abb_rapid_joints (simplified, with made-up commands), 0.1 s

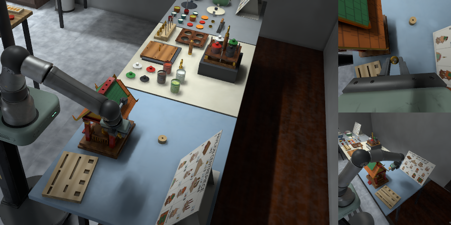R joints 45 35 46 94 1 63 -95, 562 -29 1090, 0 42 -91, 100 0 0, 23. Torso joints 577. Base. Camera 986 -990 2149, -17 73 -66, 95 31 10
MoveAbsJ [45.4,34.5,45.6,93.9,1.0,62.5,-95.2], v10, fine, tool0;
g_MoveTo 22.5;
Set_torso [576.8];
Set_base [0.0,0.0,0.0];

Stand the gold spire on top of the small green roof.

MoveAbsJ [46.5,29.3,47.9,93.1,4.0,67.5,-93.9], v400, fine, tool0;
g_MoveTo 0.0;
